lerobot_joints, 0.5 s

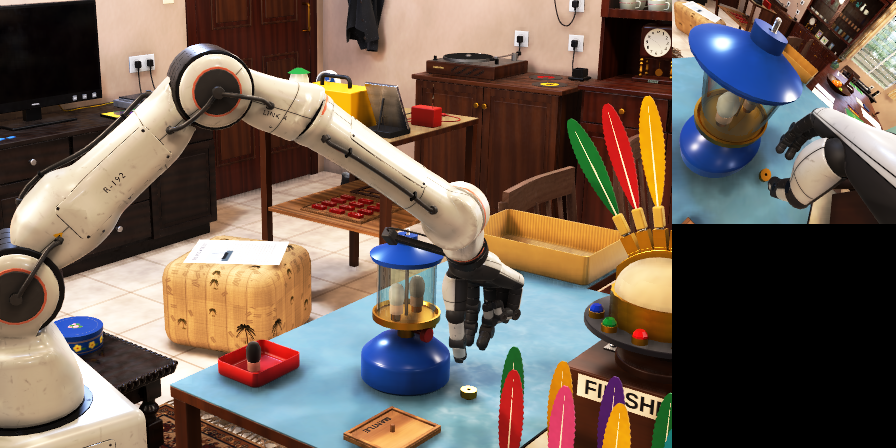R joints 18 41 84 35 40 -86, 759 -117 880, -1 1 -100, 91 41 -1, 44, tips 21 34 176, 34 100 179, 8 99 178, -14 57 94, -30 55 85. Torso joints 521. Camera -313 -1223 1549, 56 78 -29, 81 -59 0
{"j1.pos": 18.1, "j2.pos": 41.3, "j3.pos": 84.3, "j4.pos": 35.1, "j5.pos": 40.5, "j6.pos": -86.4, "grip.pos": 32, "thumb_x.pos": 21.4, "thumb_y.pos": 33.9, "thumb_z.pos": 176.4, "index_x.pos": 33.8, "index_y.pos": 99.7, "index_z.pos": 178.5, "middle_x.pos": 8.4, "middle_y.pos": 99.2, "middle_z.pos": 177.8, "ring_x.pos": -13.8, "ring_y.pos": 57.0, "ring_z.pos": 93.7, "little_x.pos": -30.0, "little_y.pos": 55.2, "little_z.pos": 84.7, "t1.pos": 521.0}

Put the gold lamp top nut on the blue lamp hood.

{"j1.pos": 17.8, "j2.pos": 43.7, "j3.pos": 85.8, "j4.pos": 40.5, "j5.pos": 36.1, "j6.pos": -89.4, "grip.pos": 33, "thumb_x.pos": 21.5, "thumb_y.pos": 33.2, "thumb_z.pos": 176.5, "index_x.pos": 33.8, "index_y.pos": 99.7, "index_z.pos": 178.5, "middle_x.pos": 8.4, "middle_y.pos": 99.2, "middle_z.pos": 177.8, "ring_x.pos": -13.9, "ring_y.pos": 57.8, "ring_z.pos": 92.9, "little_x.pos": -29.6, "little_y.pos": 55.2, "little_z.pos": 84.6, "t1.pos": 521.0}
